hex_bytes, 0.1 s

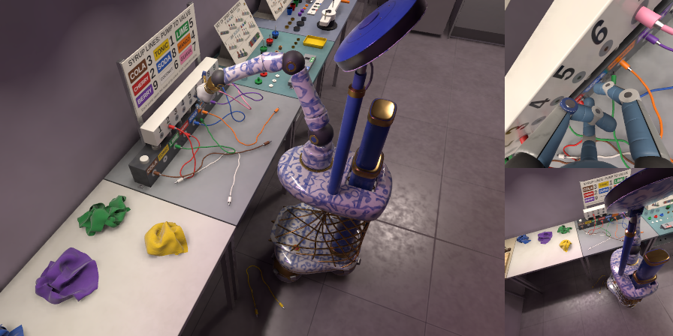R -284 1115 1451, -52 77 37, 81 58 -8, 26, tips 0 29 103, 14 8 147, -15 9 147. Base. Camera 2169, -1 74 67, 100 1 0

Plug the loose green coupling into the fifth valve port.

7FE7F07CE800800800D12800800800800800800800800800800800800
